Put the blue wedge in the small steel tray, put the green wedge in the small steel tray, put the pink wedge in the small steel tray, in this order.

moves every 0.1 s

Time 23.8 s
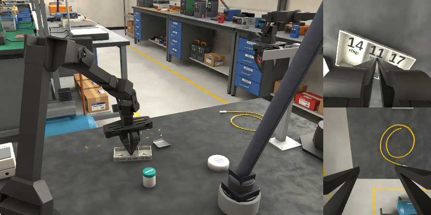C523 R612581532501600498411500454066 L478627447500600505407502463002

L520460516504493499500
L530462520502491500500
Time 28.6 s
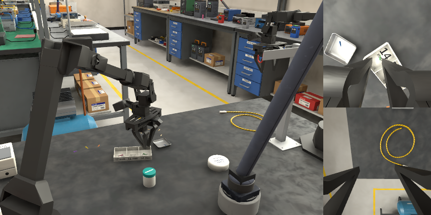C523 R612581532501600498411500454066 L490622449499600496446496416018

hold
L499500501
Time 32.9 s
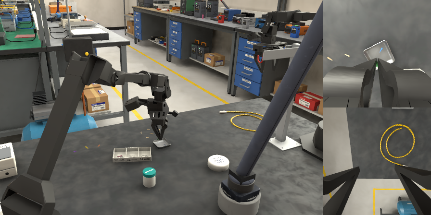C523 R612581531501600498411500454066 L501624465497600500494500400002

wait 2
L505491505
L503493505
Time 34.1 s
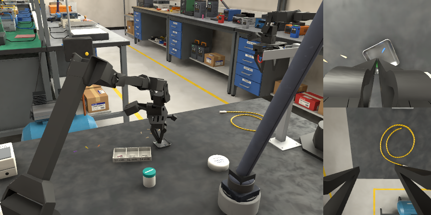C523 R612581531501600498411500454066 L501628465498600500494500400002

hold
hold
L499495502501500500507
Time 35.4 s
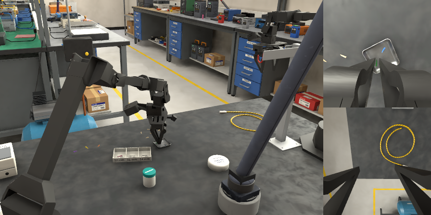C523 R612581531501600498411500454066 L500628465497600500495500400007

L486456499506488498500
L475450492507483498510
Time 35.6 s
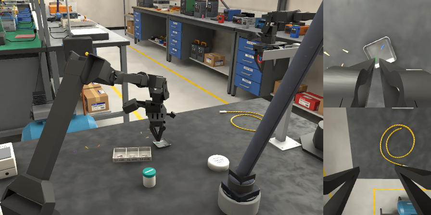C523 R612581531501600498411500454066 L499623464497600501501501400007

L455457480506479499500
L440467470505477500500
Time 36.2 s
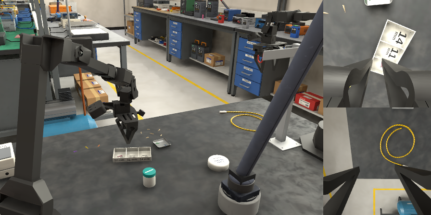C523 R612581531501600498411500454066 L473618449494600503537505407017

L480506486502488501500
L489509492501493501500
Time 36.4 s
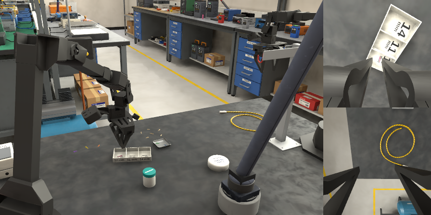C523 R612581531501600498411500454066 L470621446493600502543505410017

L494506497
hold
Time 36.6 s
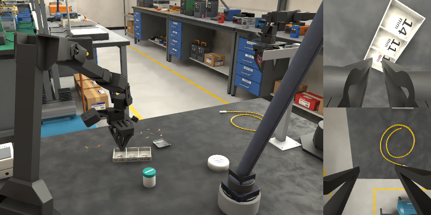C523 R612581531501600498411500454066 L470622446493600502544505410017

hold
hold
L499487505503499499500
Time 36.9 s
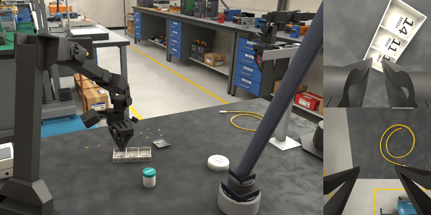C523 R612581531501600498411500454066 L470622446493600502544505410017

L500478507505499498500
L499477504504499498500
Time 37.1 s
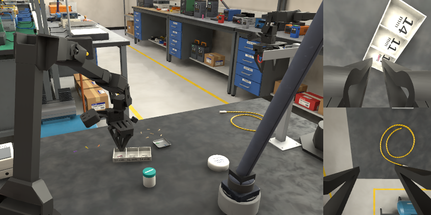C523 R612581531501600498411500454066 L470622445493600502544505410017

L498480501504499498500
L498491498501499499500
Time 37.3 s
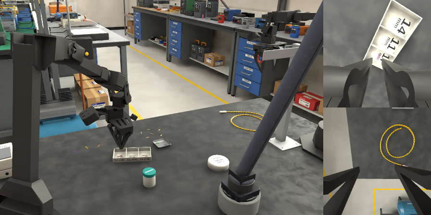C523 R612581531501600498411500454066 L469620445493600503544506411017

L498502495500499500500
L499507496499500500500
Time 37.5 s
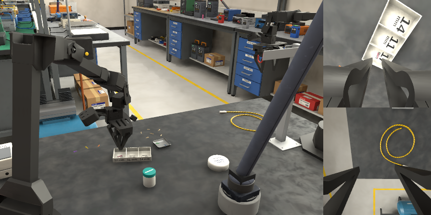C523 R612581531501600498411500454066 L469621444493600502544505411017

L500509498
L500507499
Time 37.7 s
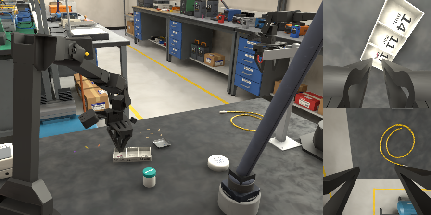C523 R612581531501600498411500454066 L469622444493600501544504410017

hold
L501500500500499500500
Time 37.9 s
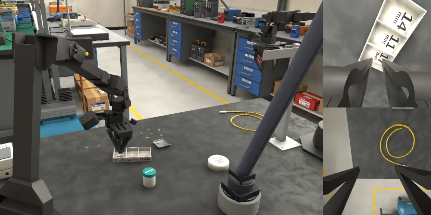C523 R612581531501600498411500454066 L469623443493600501544504410017

hold
hold
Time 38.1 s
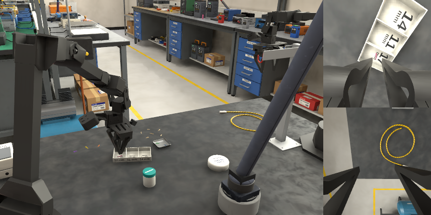C523 R612581531501600498411500454066 L469624443493600500545504411017

L502498502
L502499503501501500500
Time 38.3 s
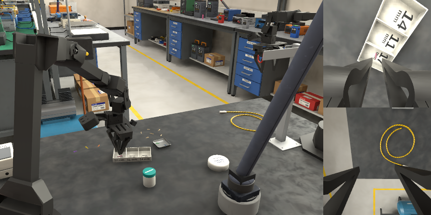C523 R612581531501600498411500454066 L469624443493600500545503411017

L504502503
L505503503502502500500
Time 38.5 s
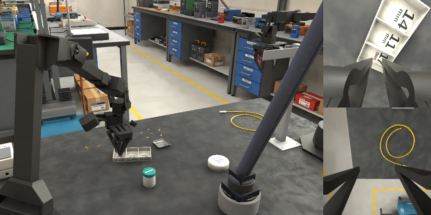C523 R612581531501600498411500454066 L469625443492600500545503411017

L506504503
L505505502
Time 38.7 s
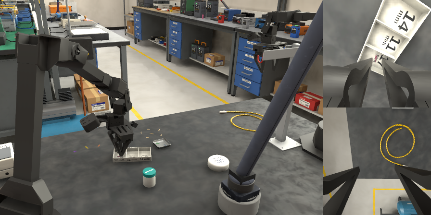C523 R612581531501600498411500454066 L470626444492600501544504410017

L503505501
L502504501
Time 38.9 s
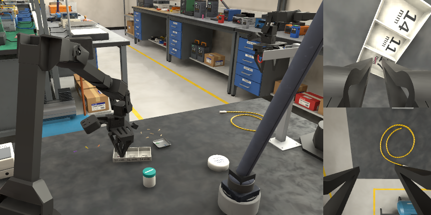C523 R612581531501600498411500454066 L470627444492600501543504410017

L502502501
hold
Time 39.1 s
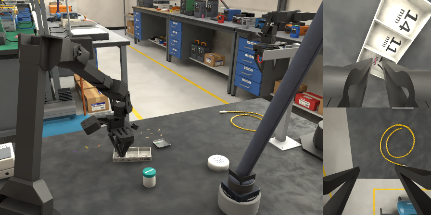C523 R612581531501600498411500454066 L470627444492600501543504410017

hold
L501501500
L501503500
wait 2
L502497502501500499500
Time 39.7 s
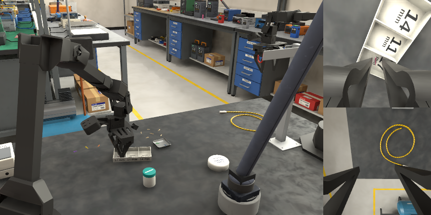C523 R612581531501600498411500454066 L470627444492600502543505410018

L503492503501500499488
L503491504
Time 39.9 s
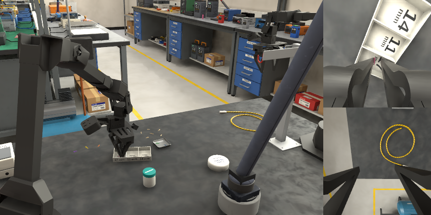C523 R612581531501600498411500454066 L470627444493600501543504410009

hold
hold
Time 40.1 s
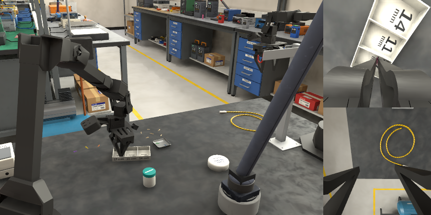C523 R612581531501600498411500454066 L470627443492600500543504410002

hold
L503490507504500499500
L503489508
L503488508
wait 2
L503488508504500499514
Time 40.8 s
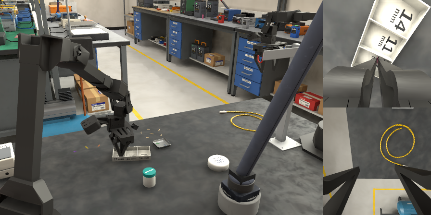C523 R612581531501600498411500454066 L470627443492600500543504410002

hold
hold
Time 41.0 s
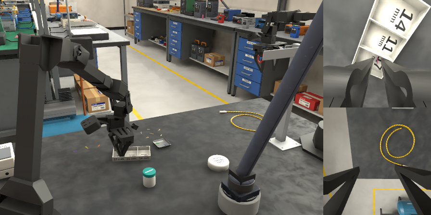C523 R612581531501600498411500454066 L470627443492600500543504410016

hold
L503489508501500497500
L500489508497499496500
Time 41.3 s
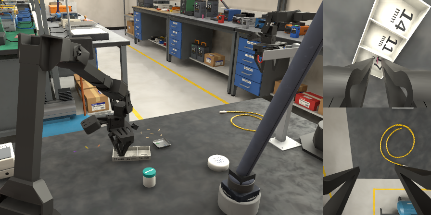C523 R612581531501600498411500454066 L470627443492600500543504410016

L498492507495499495500
L496498505495498497500
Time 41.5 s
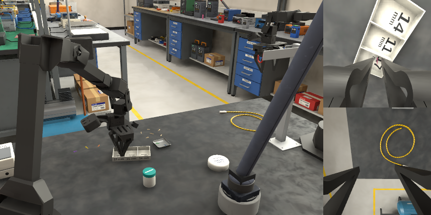C523 R612581531501600498411500454066 L470626444495600497543499410016

L497502503
L500503503
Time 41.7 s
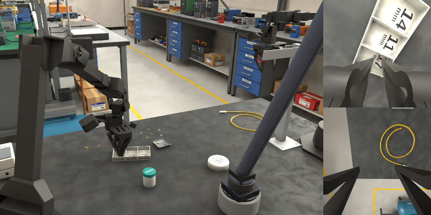C523 R612581531501600498411500454066 L469627443495600493544496410016

L501501504
hold
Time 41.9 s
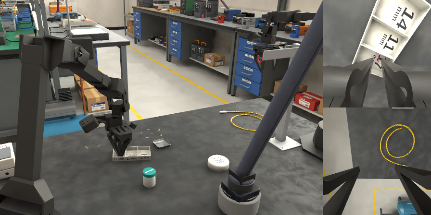C523 R612581531501600498411500454066 L469627444496600494544496410015

hold
L501497503
L501494504501500499491
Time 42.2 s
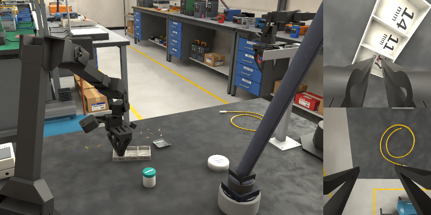C523 R612581531501600498411500454066 L469627444496600494544496411016

L501493504
hold
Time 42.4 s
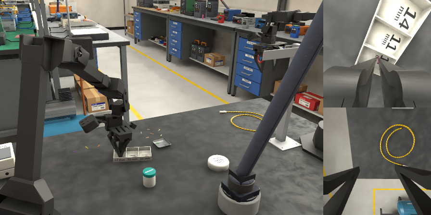C523 R612581531501600498411500454066 L469627443496600493544496411003

hold
hold
L501490507503500499500
L501488508504500499500
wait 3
L502488508504500499515
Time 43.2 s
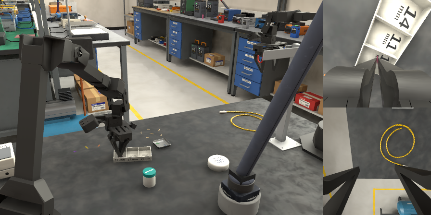C523 R612581531501600498411500454066 L469627443496600493544496410002

hold
hold
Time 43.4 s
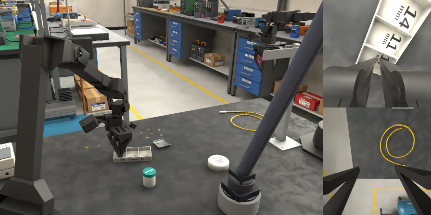C523 R612581531501600498411500454066 L469627443496600493544496410013

L502488508
L504486507506500500500
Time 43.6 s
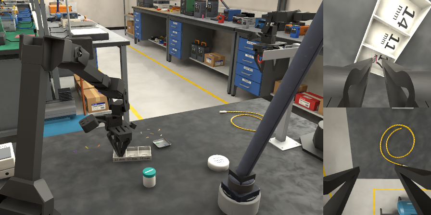C523 R612581531501600498411500454066 L469627443496600493544496410017

L507482506511501502500
L509485504511501503500
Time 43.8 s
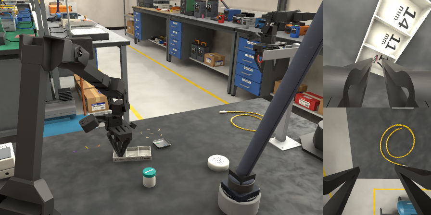C523 R612581531501600498411500454066 L469627444495600495545498411017

L509496500508502503500
L506504498503502502500
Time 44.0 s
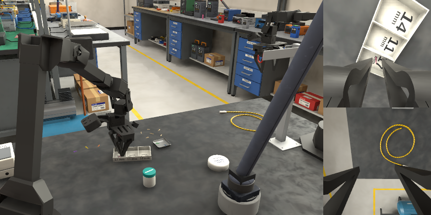C523 R612581531501600498411500454066 L470626444492600500544503410017

L502505499
L501504500
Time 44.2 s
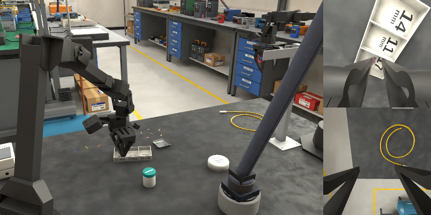C523 R612581531501600498411500454066 L471627444492600501543504410017

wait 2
L500489504503500499500
L498480507504500498500
